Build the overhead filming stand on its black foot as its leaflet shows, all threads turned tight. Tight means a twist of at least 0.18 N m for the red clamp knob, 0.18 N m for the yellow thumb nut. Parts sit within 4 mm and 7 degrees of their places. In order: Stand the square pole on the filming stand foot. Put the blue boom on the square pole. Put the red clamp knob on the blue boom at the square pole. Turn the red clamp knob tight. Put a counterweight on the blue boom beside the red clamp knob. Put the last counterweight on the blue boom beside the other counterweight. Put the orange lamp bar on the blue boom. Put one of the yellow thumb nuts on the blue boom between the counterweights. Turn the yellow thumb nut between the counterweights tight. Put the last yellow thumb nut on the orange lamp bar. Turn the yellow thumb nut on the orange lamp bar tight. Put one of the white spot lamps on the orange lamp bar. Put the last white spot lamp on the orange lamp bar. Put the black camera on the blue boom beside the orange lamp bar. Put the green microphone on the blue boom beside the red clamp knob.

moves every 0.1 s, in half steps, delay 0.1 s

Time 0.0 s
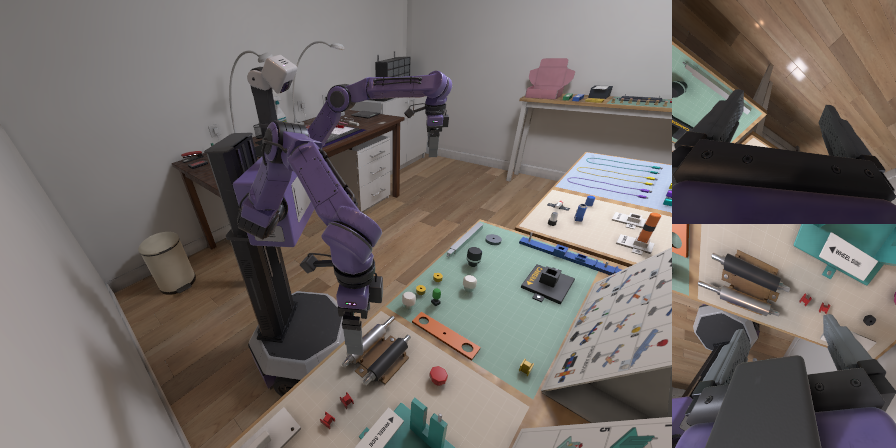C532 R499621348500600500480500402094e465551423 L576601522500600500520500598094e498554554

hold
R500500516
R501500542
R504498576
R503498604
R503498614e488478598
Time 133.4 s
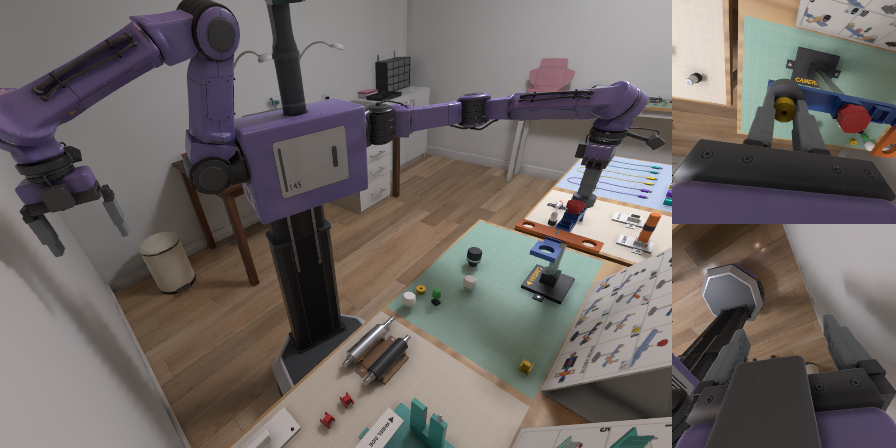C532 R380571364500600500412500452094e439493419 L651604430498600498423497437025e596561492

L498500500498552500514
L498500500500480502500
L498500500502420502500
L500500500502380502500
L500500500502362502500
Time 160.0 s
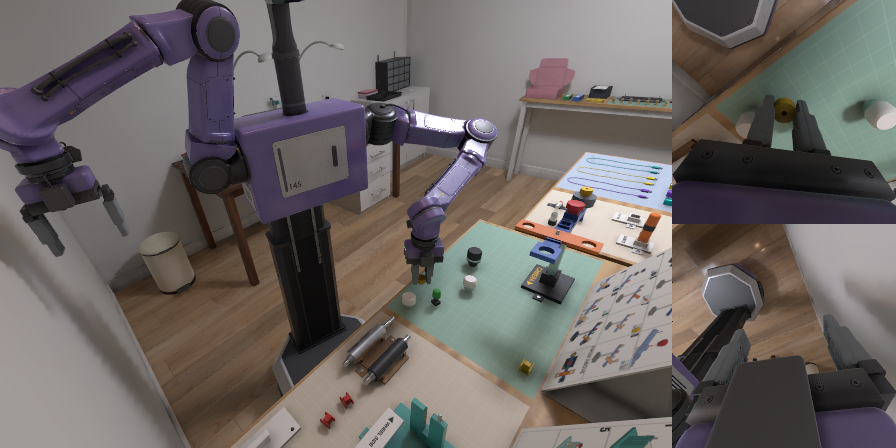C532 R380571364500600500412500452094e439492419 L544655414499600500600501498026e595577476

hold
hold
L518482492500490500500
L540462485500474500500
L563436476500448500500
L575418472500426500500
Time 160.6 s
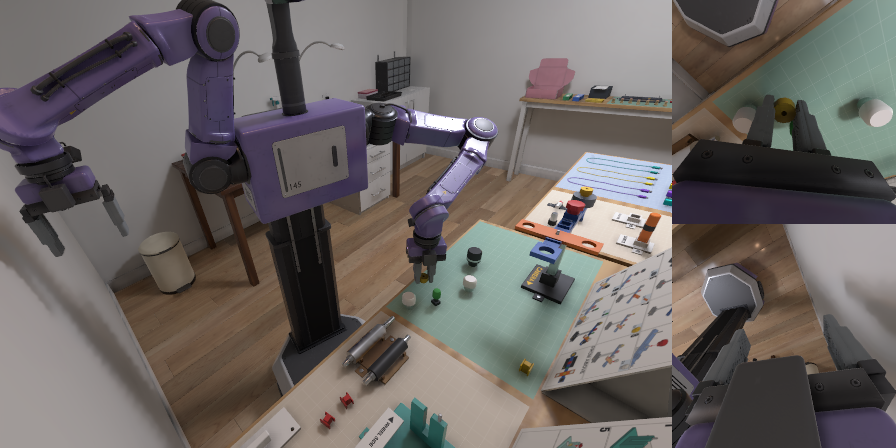C532 R380571364500600500412500452094e439492419 L547653413499600500600501503026e596575477

L581402466500410500500
L583396464500402500500e505458522
L581392464500398500500e504464516
L583392466502398500500
L585392468502398500500
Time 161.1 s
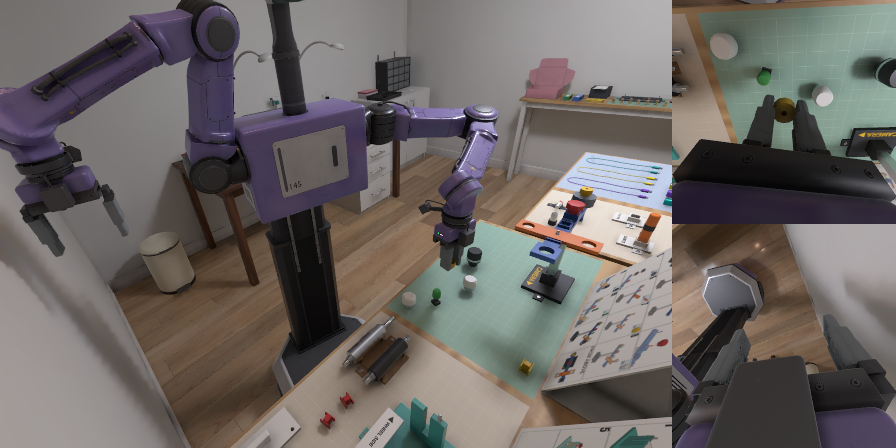C532 R380571364500600500412500452094e439492419 L563635406499600500581501558026e597567482

L589394470502398500500
L593396472500398500500
L595400474500396500500
L601406477500396500500e498466490
L607412479500396500500e498472488
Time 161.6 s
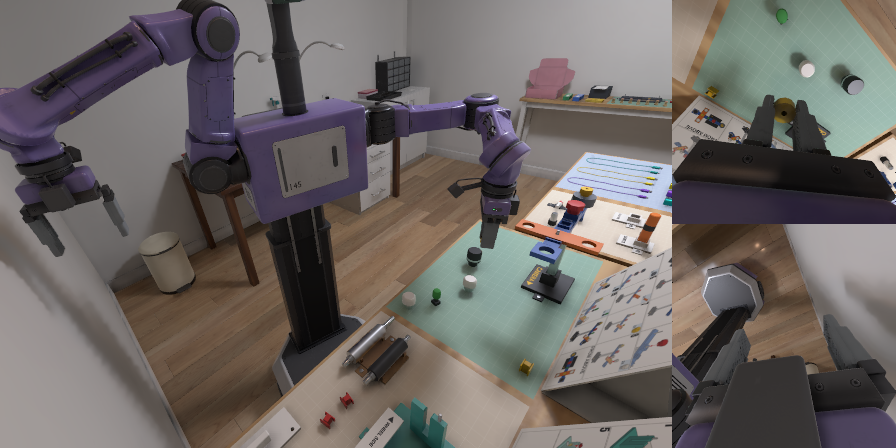C532 R380571364500600500412500452094e439492419 L580614400499600500524500597026e597559482

L615422481500398500500e498476484
L620432483500398498500e496472482
L622454485500400498500e497478478
L616480489500408498500e499488472
L588512492500434498500
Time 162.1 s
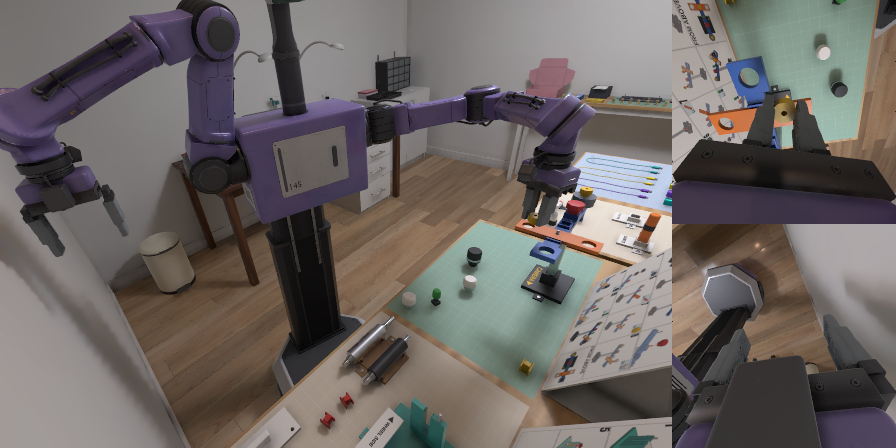C532 R380571364500600500412500452094e439493419 L603599396499600500455500589026e596553479

L556534495500460498500
L528534499
L510522500
L504510500500498500500
L500504500
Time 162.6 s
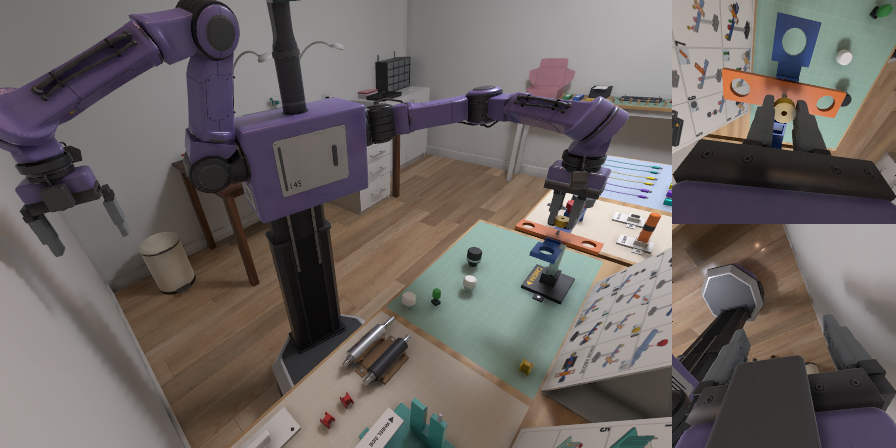C532 R380571364500600500412500452094e439492418 L615602395500600500430500571026e597554477

hold
hold
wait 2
L496502500
L496506498498500502500
L496510498
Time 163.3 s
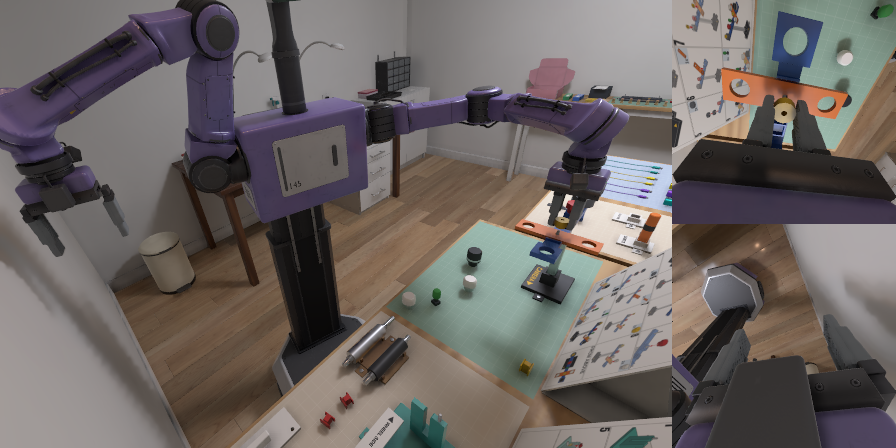C532 R380571364500600500412500452094e439492418 L615603395499600500430500571026e596554477

L498514498
L498518498
L500520500
L500516500
hold
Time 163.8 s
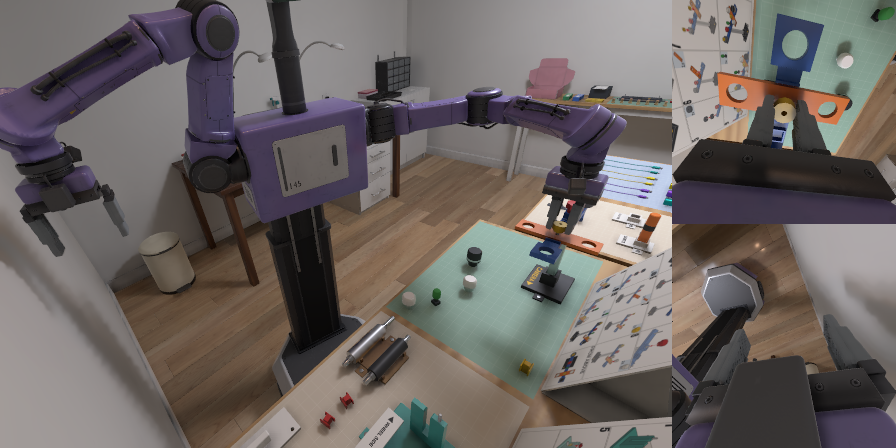C532 R380571364500600500412500452094e439492418 L614606394499600499430500571026e597555477

hold
hold
hold
L500502500500544500500
L500502500500588500500e500512500
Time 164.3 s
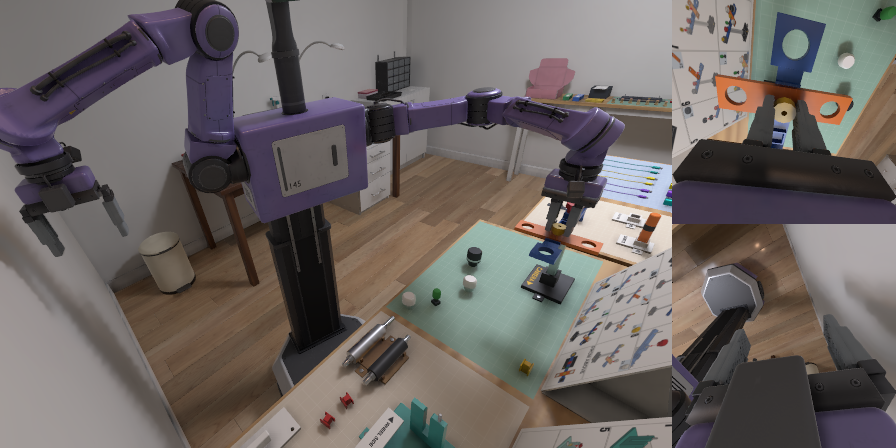C532 R380571364500600500412500452094e439492418 L614607394499600499430500572025e597555477

L500502500498622500500
L500502500498634500500
L502502500498640498500e502518498
L502502500498642498500
L502502502498642498500
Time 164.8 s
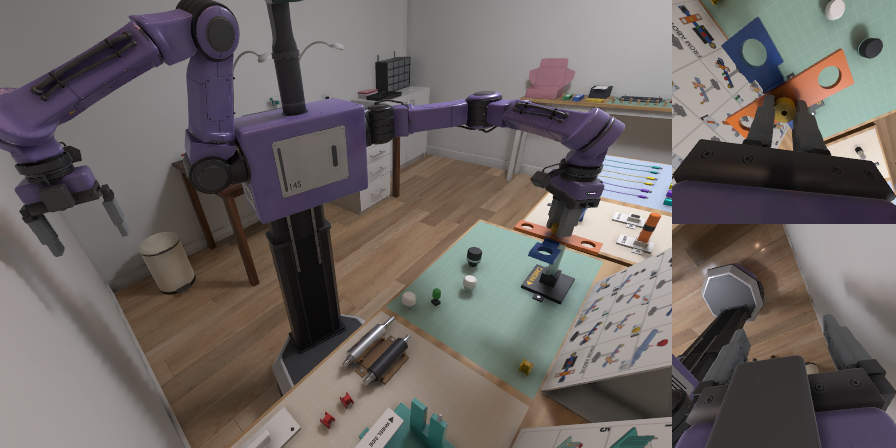C532 R380571364500600500412500452094e439492419 L614607394499600499506501600025e597557477

L502502502498642498500e502520500
L502502500498642498500
L502502500498642498500
L502502500498642498500
Re500502500 L500504500498642498500e500516498
